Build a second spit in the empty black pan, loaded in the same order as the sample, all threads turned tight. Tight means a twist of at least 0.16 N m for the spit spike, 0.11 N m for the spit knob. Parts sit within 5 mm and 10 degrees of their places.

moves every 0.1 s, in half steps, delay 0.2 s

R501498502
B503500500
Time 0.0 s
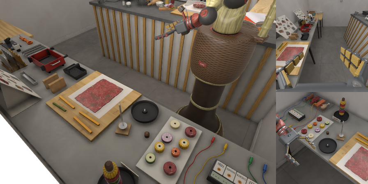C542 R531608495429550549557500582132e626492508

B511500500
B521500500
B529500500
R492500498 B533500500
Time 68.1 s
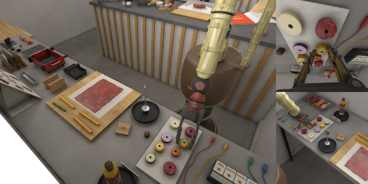C542 R548679359479587455590499457045e590534446

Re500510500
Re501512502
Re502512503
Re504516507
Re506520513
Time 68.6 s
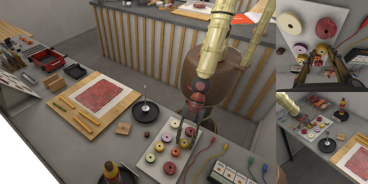C542 R548679359479587455590499457045e590534446

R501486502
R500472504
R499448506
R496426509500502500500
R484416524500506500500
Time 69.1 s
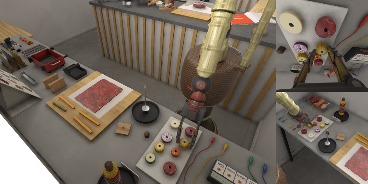C542 R548677359479587455590499457045e590532446

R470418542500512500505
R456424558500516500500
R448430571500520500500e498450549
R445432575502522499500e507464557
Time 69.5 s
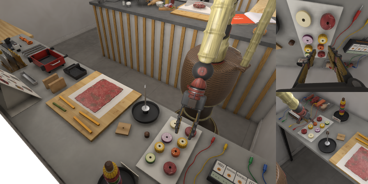C542 R545660363477586455588499453045e590516450

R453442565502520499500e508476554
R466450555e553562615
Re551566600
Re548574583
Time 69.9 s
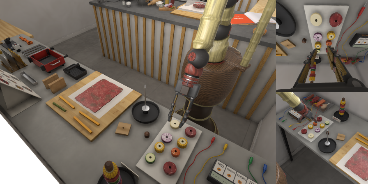C542 R536651371471586457583500444042e590509457

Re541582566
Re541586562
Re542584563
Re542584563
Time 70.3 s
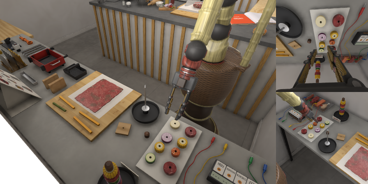C542 R534647376471586459581499441042e591507461

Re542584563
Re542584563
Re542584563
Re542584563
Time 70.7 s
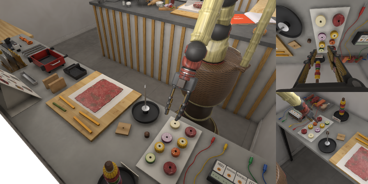C542 R534647376471586459581499441042e591507462

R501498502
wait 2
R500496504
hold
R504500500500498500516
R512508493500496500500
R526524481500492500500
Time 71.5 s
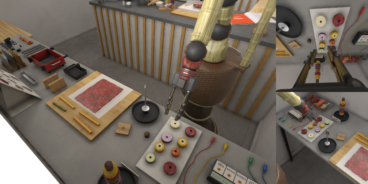C542 R534647376471586459581499441042e591507462

R540542470500488500500
R550556464500484500500
R551560461500484500500
R544558468500486500500
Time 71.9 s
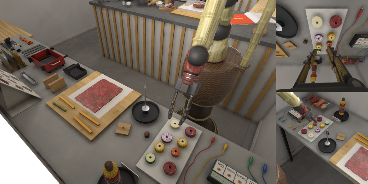C542 R539652372473587458584499446045e590509456

R529550479498490501500
R516538492
R508524497
R503510501
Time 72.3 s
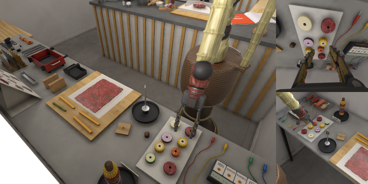C542 R547666364478587456589499455058e589520447

R503504501
hold
hold
hold
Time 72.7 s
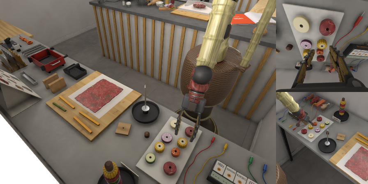C542 R548669363478587455589499455058e590522447

hold
R498506501
R498516497
R496526493
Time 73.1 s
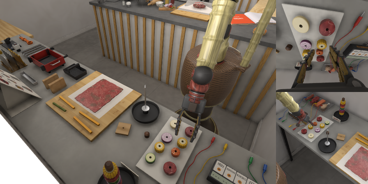C542 R548670363478587455589499455058e589523447

R495528492
R497528495500498500500
R498522497
R499514498
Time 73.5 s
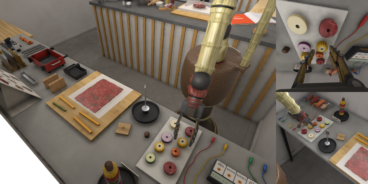C542 R547676361478587455589499455058e588529444

R499508503
Re509524514
Re509522514
R501496502e510522512
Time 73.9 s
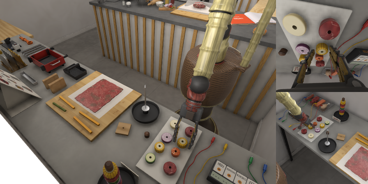C542 R546679361479587455590499456058e587531443

Re510522512
hold
R501496502500500500500e502514503
R501498502
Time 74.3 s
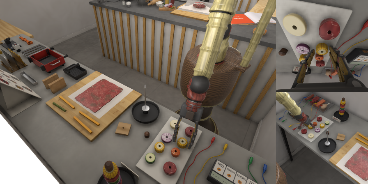C542 R546679360478587455590499456058e588532444

hold
hold
R501496502500500500484
hold
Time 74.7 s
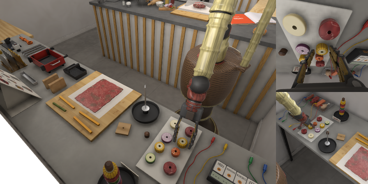C542 R546679360478587455590499456058e588532444

hold
hold
R500496504
hold
hold
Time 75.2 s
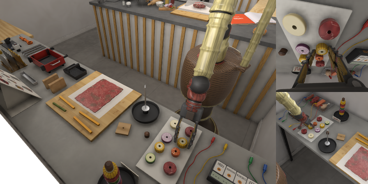C542 R546679360478587455590500456046e588532444

hold
R501494502
R501484502
R502470503
R500448504
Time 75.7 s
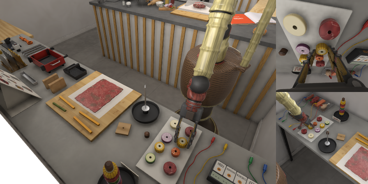C542 R546679360478587455590499456045e588532444

R497432507500502500500
R491430515500506500500
R482440528500508500500
R477444535500508500500
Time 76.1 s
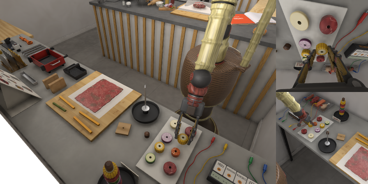C542 R546669361478587455589500455045e588523446

R468442544500512500500
R459438552500516500500
R453434560500518500500
R450430567500520500500
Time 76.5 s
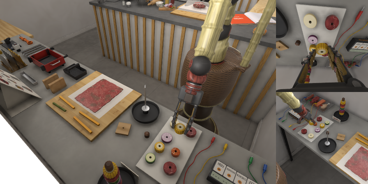C542 R540656369474587457585500448045e590511456

R446426569500520500500
R445426570502522499500
R445428570503522501500
R455440556500520500500
